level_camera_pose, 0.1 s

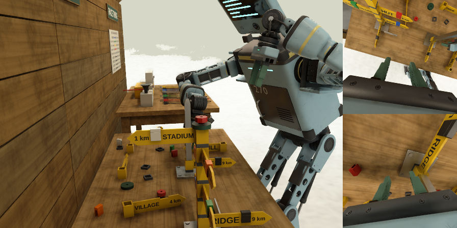R 73 501 1435, -21 97 -13, 51 0 -86, 47. L 286 156 1081, -29 96 -3, -12 -1 99, 47. Base. Camera 610, -1 23 97, 100 4 0
R518625609479597487551500414047 L571539520471596497488499599047 B500500500

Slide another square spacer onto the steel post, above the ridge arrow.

R503627613475592472572499431055
